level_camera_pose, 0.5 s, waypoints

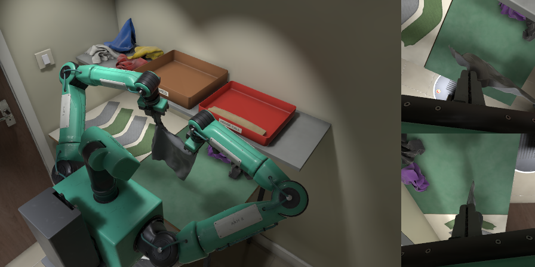R 5 842 858, -10 95 30, -58 19 -79, 2. L -154 784 980, 9 97 23, 93 0 -36, 2. Base. Camera 1960, 2 66 75, 100 -3 0
R501711464490595530442519421002 L462696495509597523593500464002 B500500500

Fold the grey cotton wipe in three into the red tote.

R502704464508597524442524422000 L462697495513597522585500447000
